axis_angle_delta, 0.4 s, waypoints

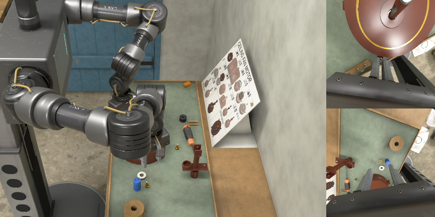R 435 -254 209, 0 0 -100, -86 -50 0, 46. L 327 59 94, 0 0 -100, -71 -70 0, 8. Base. Camera 405 -1148 1294, 5 73 -69, 100 -4 4

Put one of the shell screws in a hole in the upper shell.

right position: 0.0 0.0 0.0
left position: 0.0 0.1 -1.0; rotation: -0.29 -0.22 -0.93 0.2; gripper: 0.7
base: 0.0 0.0 0.0
